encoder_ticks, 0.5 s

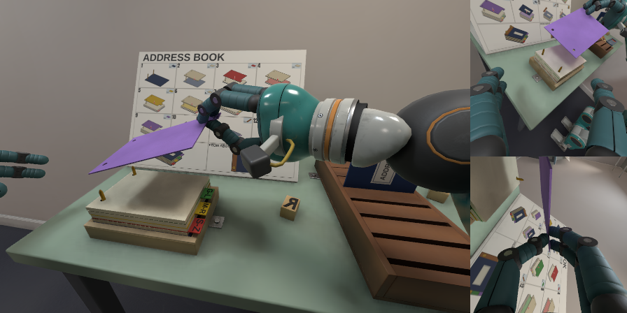R joints 26 13 -24 120 48 -42 -38, 454 72 162, 51 85 -9, -16 20 97, 0, tips 0 -6 144, 12 6 146, -12 6 146. L joints 1 27 36 122 -87 86 -126, 362 315 107, 52 -73 -43, -71 -66 26, 126, tips 0 75 145, 12 -74 147, -12 -74 147. Torso joints 457. Base. Head 6 27. Camera 197 10 233, 89 10 -45, 11 -99 0
2342,2194,1779,3413,2590,1564,1617,0,0,-6,144,12,6,146,-12,6,146,2057,2361,2460,3432,1055,3030,615,126,0,75,145,12,-74,147,-12,-74,147,457,0,0,2048,2121,2352

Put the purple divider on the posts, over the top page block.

2266,2137,1755,3386,2531,1632,1634,0,0,23,125,12,-18,132,-12,-18,132,2057,2361,2459,3432,1054,3030,615,126,0,75,145,12,-74,147,-12,-74,147,457,0,0,2048,2121,2352
